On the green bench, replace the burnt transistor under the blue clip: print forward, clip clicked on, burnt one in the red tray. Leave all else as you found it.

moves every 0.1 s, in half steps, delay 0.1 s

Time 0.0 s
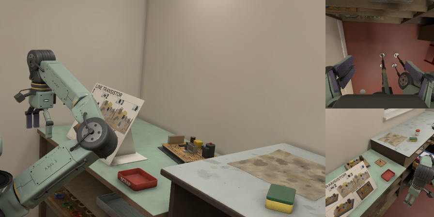C513 R410602565500600500564500423120e467585509

hold
R500496500
R500490500e500490500
R500478500e500478500
R500468500e502466500
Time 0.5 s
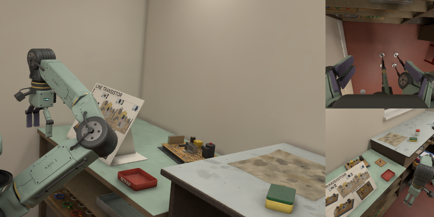C513 R410601565500600500564500423120e466584509

R500458500e500458500
R500450500e498454500
R500444500e496452502
R498450500e498452500
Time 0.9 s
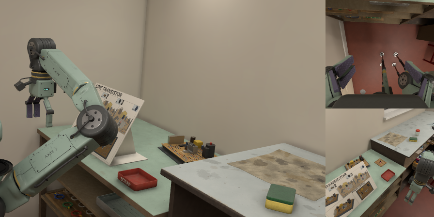C513 R410591565500600500564500423120e466576509

R498454500e498454500
R500458500e500458500
R500458500e500460500
R500460500e502460500
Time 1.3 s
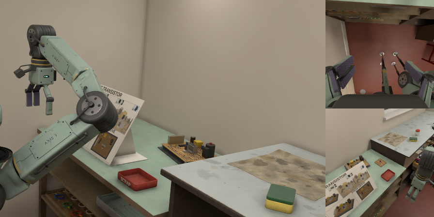C513 R410581565500600500564500423120e466567510

R500462500e502460500
R502458500e502458500
R500456500e500456500
R500456500e500456500
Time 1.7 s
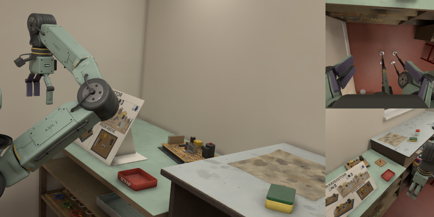C513 R410574565500600500564500423120e466558510

R500458500e500456500
R500458500e500456498
R500458500e500456500
R500458500e500458500
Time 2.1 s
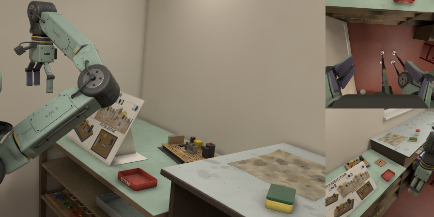C513 R410564565500600500564500423120e466548510

R500458500e500458500
R500458500e500458500
R500456500e500456500
R500460500e502458500
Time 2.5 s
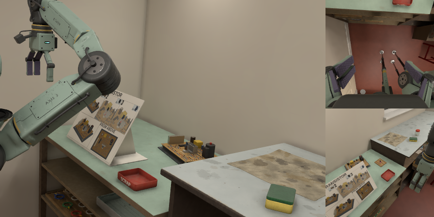C513 R410556565500600500564500423120e466539510

R500468500e504460500
R500478500e504470498
R500488500
hold
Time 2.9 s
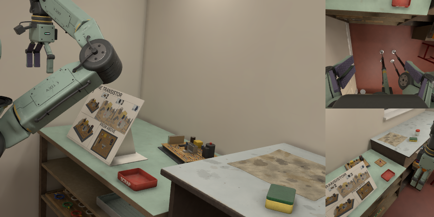C513 R410549565500600500564500423120e467531509

hold
hold
hold
B505500500
B515501499
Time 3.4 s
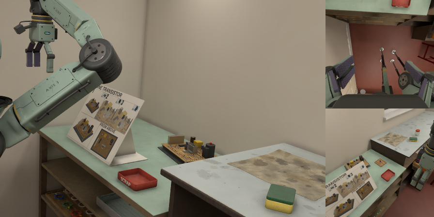C513 R410548564500600500564500423120e466531509

B529502498
B543504497
B553504496
B561505496
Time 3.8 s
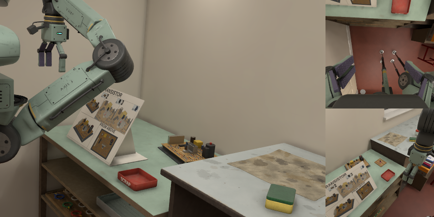C513 R420548573500600500563500423120e474531516

B563505496
B563505496
B559504496
B552503496
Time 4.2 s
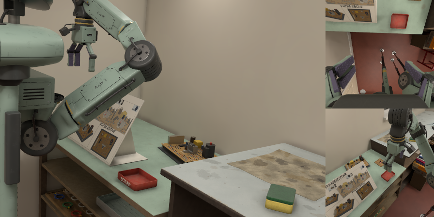C513 R438548589500600500562500422120e494531533

B542503497
B530502498
B516501499
hold
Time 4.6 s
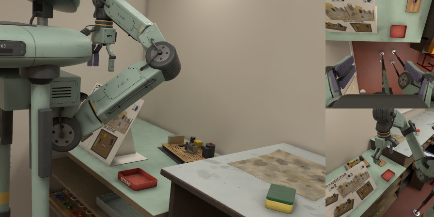C513 R453548601500600500562500421120e508531545

hold
hold
hold
hold
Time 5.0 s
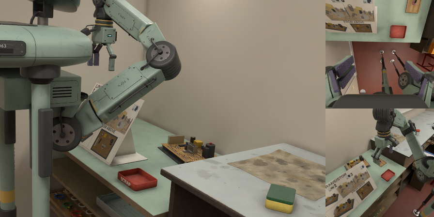C513 R454548602500600500562500421120e509531545

hold
hold
R508502505500504500460
R519506513500510500460
R538512525500518500460
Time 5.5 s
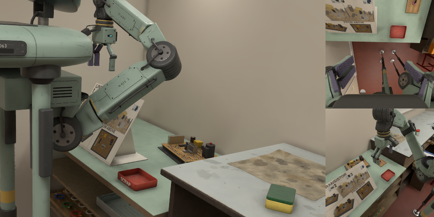C513 R455548602500600500561500421120e509531545

R553516536500526500460
R568520545500532500460
R576524548500536500460
R580524550500538500460
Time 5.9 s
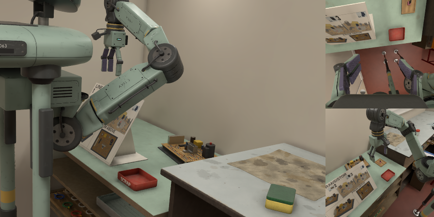C513 R465551609500600500546500411093e511533544

R580524552502538500460e504504496
R578524554502538498460
R580524554502540498465
R580524554502540498500
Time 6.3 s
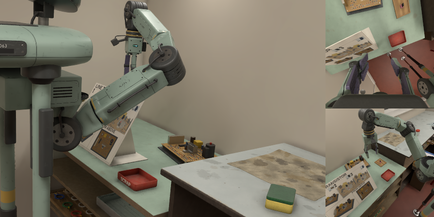C513 R480556619499600500524500403060e512535544

R582526554502540500500
R580524554500538498500
R578524554500538498500
R576526552502538498500
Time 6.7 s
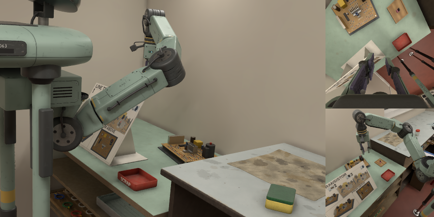C513 R497561630499600499495499400030e512537550

R578532552502540498500
R574540548502540498500
R568550547502540498500
R559562540502540498500
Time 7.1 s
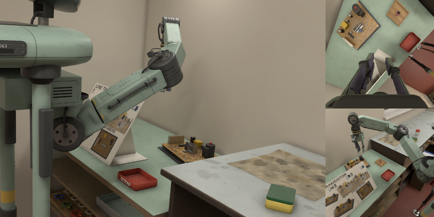C513 R515568642499600499464499407030e511540558

R551572536502538498500
R549578534502538498500
R549580534502540498500
R549582534502540500500
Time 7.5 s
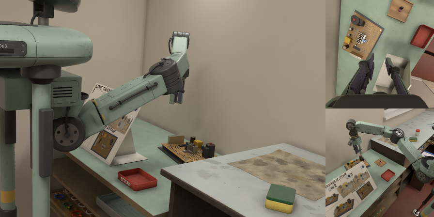C513 R526583649500600499439499421030e512547564

R549582534502540500500
R547584535502540500500
R545582533500538498500
R540580529500532498500
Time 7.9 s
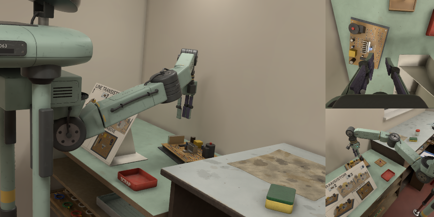C513 R537599656499600500419499441030e512556571

R530572524502524498500
R519560515502516498500
R511546507502510498500
R504528504502504500500
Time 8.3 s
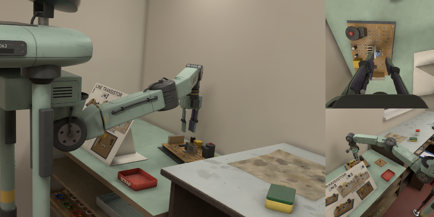C513 R543613660500600499410499457030e512565577

R500518502
R500510502
hold
hold
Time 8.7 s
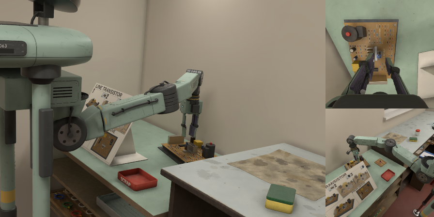C513 R544619661500600500409500459030e512567577

R500500500
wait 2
R498510502
R498520506
R499532508
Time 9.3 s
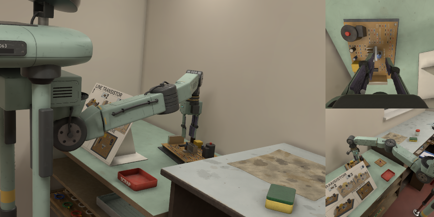C513 R544621662500600500409500459030e512567577

R501536508
R500532504
R500524500
R500514498
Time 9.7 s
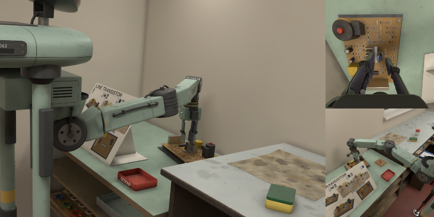C513 R544627663500600500409500459030e512570578

hold
hold
R500500500500500500470
hold
hold
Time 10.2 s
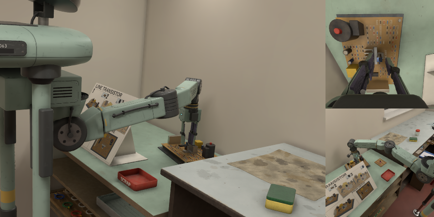C513 R544629663500600500409500459029e513571578

hold
hold
hold
hold
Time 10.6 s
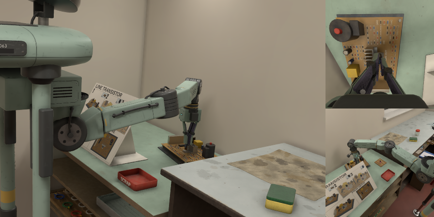C513 R544629663500600500409500459003e513571578

hold
hold
hold
R500496500
R500492500498500500500
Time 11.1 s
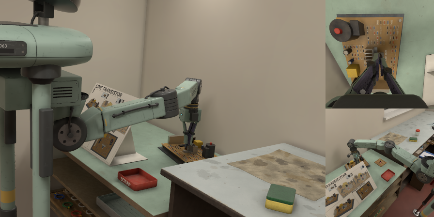C513 R544629663500600500409500459002e513571578

R498490500
R498486500
R500482500
R500476500
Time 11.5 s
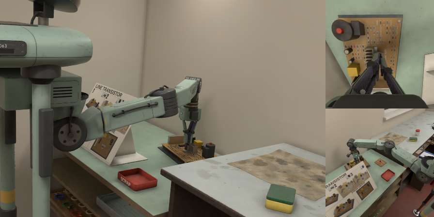C513 R544627663500600499409500459002e512570578

R500466500500496500500
R500460496500490500500
R497454484500484500500
R490454469500478500500
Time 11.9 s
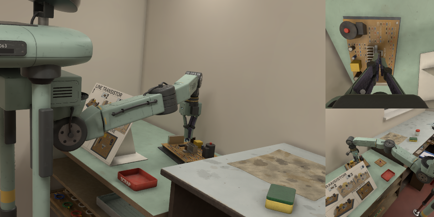C513 R544622663500600499410500457002e511568579

R480468443500474500500
R472484420500472500500
R467496404498470502500e541472386
R464498398498468504500
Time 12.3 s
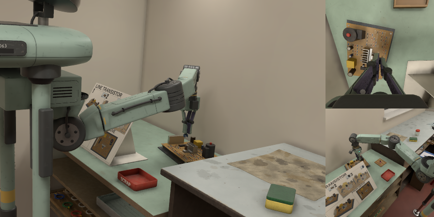C513 R540614652502600500419501441002e518562565

R462500397498468504500
R464504398498468502500
R469516414498470502500
R475536430498470502500
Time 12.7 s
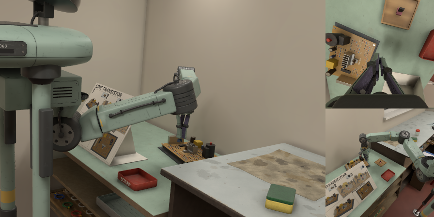C513 R533614631501600500435501424002e524557541

R483564455498470502500
R490584477498470502500
R497586492498472502500
R500578498500476500500
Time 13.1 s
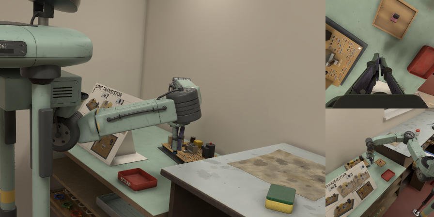C513 R529625620501600499453500412002e526562530

R500556500502484500500
R498538498
R500524500500498500500
R500518500
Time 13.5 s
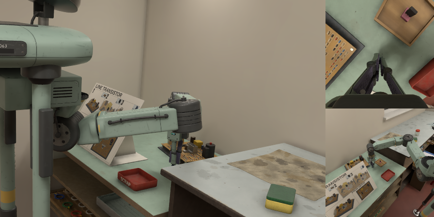C513 R529638620500600500464500407002e528569530

R500512500
R500504500
hold
hold
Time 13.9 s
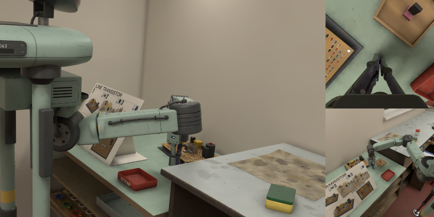C513 R529641620500600499464499407002e528570531

R500500500500500500524
hold
hold
hold
hold
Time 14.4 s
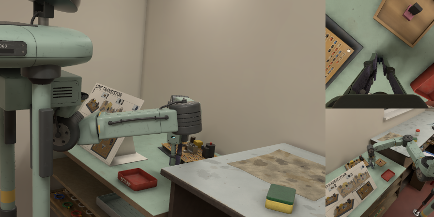C513 R529641620500600499464499407013e528570530

hold
hold
hold
R500488500
R500476500
